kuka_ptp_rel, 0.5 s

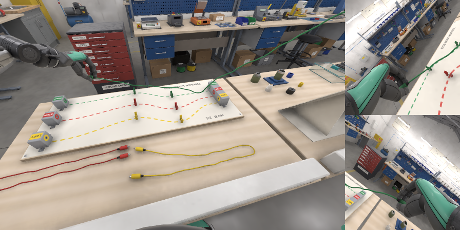R joints 111 78 -73 73 110 -65 -25, 549 -479 421, 41 17 -89, 84 32 45, 8, tips 15 33 125, 23 55 125, 6 58 125, -10 42 56, -22 41 51. L joints 82 72 -74 94 76 -43 11, 610 347 187, 27 -3 -96, -93 25 -27, 8, tips 16 -35 125, 24 -57 125, 7 -58 125, -10 -43 56, -22 -41 51. Torso joints 296. Base. Head 0 42. Camera 115 0 471, 69 0 -73, 0 -100 0

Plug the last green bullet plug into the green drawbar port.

R: PTP_REL {A1 -2.08, A2 -13.71, A3 2.77, A4 -21.83, A5 3.92, A6 -0.52, A7 -12.78}
R: GRIP(0.0)
L: PTP_REL {A1 -0.60, A2 -21.71, A3 3.04, A4 -32.32, A5 7.65, A6 4.58, A7 -19.37}
L: GRIP(0.0)
